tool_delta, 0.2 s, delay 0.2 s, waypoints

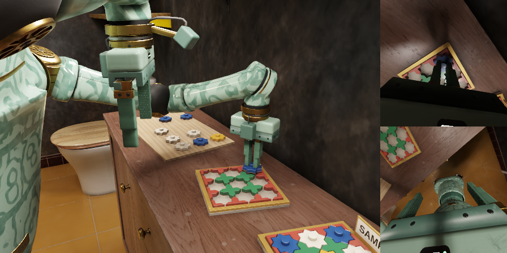R -86 169 457, 0 100 0, -4 0 -100, 110. L 150 369 701, -1 100 0, 80 1 -60, 12. Base. Camera 1169, -1 36 93, 100 3 0

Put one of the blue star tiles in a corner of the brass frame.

R500500500 L500499507500500498488 B500500500
